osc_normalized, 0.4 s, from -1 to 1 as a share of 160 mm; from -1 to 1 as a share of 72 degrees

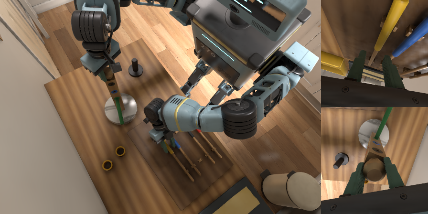R 563 -162 348, 1 2 -100, 98 17 1, 35. L 526 141 67, 15 63 -76, -99 9 -11, 32. Base. Camera 692 192 925, -29 -24 -93, -73 68 5

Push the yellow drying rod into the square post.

[0.000, 0.000, 0.000, 0.000, 0.000, 0.000, 0.54, -0.004, 0.006, -0.101, 0.007, 0.035, 0.000, 0.42, 0.000, 0.000, 0.000]
